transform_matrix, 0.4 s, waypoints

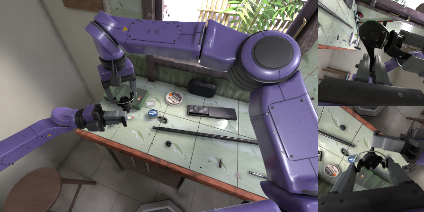R 488 61 296, -3 0 -100, -28 96 1, 71. L 436 71 239, -9 -100 -1, 13 -2 99, 14. Base. Head -9 50. Camera 126 -11 658, 63 -10 -77, -15 -99 0
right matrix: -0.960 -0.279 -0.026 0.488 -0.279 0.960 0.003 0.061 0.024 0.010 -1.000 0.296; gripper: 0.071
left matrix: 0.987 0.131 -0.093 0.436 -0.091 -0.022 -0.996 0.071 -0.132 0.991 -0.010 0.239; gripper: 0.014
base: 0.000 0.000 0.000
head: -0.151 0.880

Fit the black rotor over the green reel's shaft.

right matrix: -0.960 -0.279 -0.025 0.488 -0.279 0.960 0.003 0.061 0.023 0.010 -1.000 0.294; gripper: 0.061
left matrix: 0.987 0.132 -0.089 0.436 -0.087 -0.022 -0.996 0.071 -0.133 0.991 -0.010 0.240; gripper: 0.000
